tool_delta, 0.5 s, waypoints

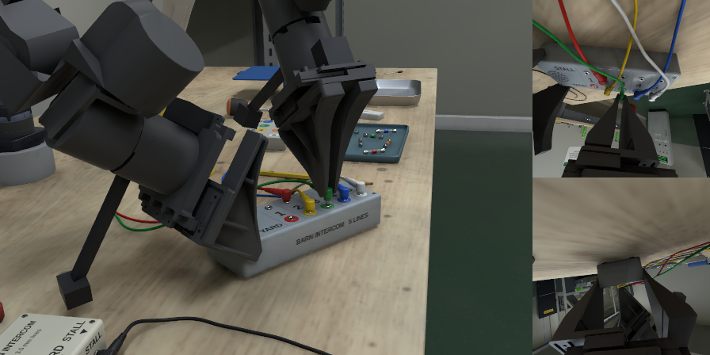R -45 243 505, 64 57 51, -62 -2 79, 65. L 50 213 561, 26 82 -51, 88 1 47, 8. Camera 272, -1 34 94, 100 4 0

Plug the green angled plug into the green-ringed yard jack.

R500500500500500500490 L503500505500501500492
